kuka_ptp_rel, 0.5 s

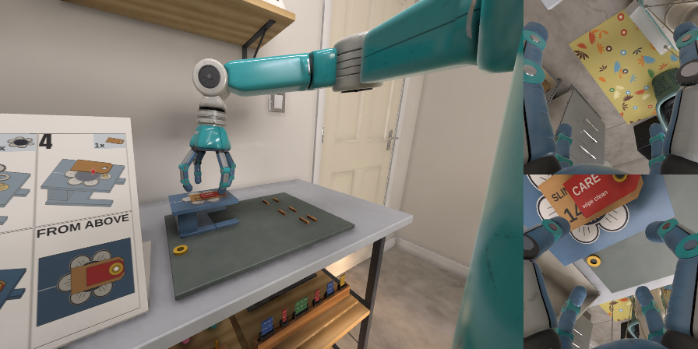R joints 85 64 -79 94 101 -79 -132, 502 -267 948, 2 10 -99, -100 1 -1, 87, tips 0 -53 123, 48 0 123, 0 47 123, -46 0 123. L joints 92 80 -51 122 -60 106 -21, 335 278 1126, 0 -1 -100, 0 -100 1, 126, tips 0 73 123, 73 0 123, 0 -73 123, -73 0 123. Torso joints 412. Base. Head -46 13. Camera 142 -67 1060, 68 -70 -22, -71 -70 0

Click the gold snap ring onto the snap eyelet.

R: PTP_REL {A1 1.46, A2 -1.68, A3 -0.06, A4 8.03, A5 -2.28, A6 -2.43, A7 -1.68}
R: GRIP(54.5)
R: SET_thumb({thumb_x 0.0, thumb_y 16.1, thumb_z 0.2})
R: SET_index({index_x -11.8, index_y 0.0, index_z 0.2})
R: SET_middle({middle_x 0.0, middle_y -9.7, middle_z 0.3})
R: SET_ring({ring_x 9.6, ring_y 0.0, ring_z 0.2})
